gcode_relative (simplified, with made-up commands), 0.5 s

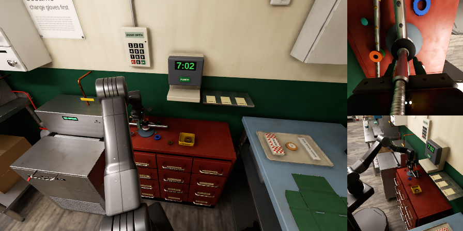R 695 -242 66, 0 0 -100, -79 62 0, 42. Base. Camera -93 -45 756, 68 -40 -62, -51 -86 0

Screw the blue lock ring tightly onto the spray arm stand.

G91 G1 X-5.0 Y1.3 Z64.6 A-1.8 B1.3 C6.7 S56.3
